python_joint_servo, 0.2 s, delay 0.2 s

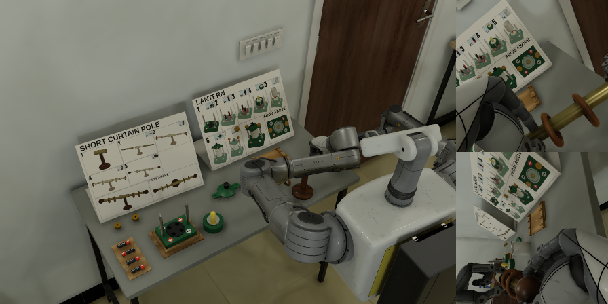R joints 30 55 -26 63 144 -88 27, 568 -332 126, -48 85 22, 68 52 -52, 33, tips 14 23 134, 26 71 135, 7 74 135, -11 47 60. L joints 71 7 -77 101 33 -104 105, 550 -173 134, 0 0 -100, -100 -9 0, 4, tips 16 -35 134, 17 -63 136, 7 -49 68, -11 -47 60. Torso joints 716. Base. Camera -489 763 1441, 65 -34 -68, -45 -89 1
right.servo_j([0.527, 0.951, -0.460, 1.100, 2.512, -1.529, 0.464])
right.gripper.move(0.033)
right.move_thumb(0.014, 0.023, 0.134)
right.move_index(0.026, 0.071, 0.135)
right.move_middle(0.007, 0.074, 0.135)
right.move_ring(-0.011, 0.047, 0.060)
left.servo_j([1.235, 0.124, -1.341, 1.767, 0.576, -1.820, 1.840])
left.gripper.move(0.004)
left.move_thumb(0.016, -0.035, 0.134)
left.move_index(0.017, -0.063, 0.136)
left.move_middle(0.007, -0.049, 0.068)
left.move_ring(-0.011, -0.047, 0.060)
torso.move(0.716)
base.move(0.000, 0.000, 0.000)

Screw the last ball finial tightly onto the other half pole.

right.servo_j([0.587, 1.010, -0.636, 1.097, 2.577, -1.630, 1.323])
right.gripper.move(0.018)
right.move_thumb(0.015, 0.041, 0.130)
right.move_index(0.025, 0.064, 0.133)
right.move_middle(0.007, 0.064, 0.132)
left.servo_j([1.234, 0.127, -1.342, 1.770, 0.575, -1.820, 1.839])
left.gripper.move(0.000)
left.move_thumb(0.022, -0.068, 0.120)
left.move_index(0.023, -0.032, 0.120)
left.move_ring(-0.011, -0.046, 0.060)
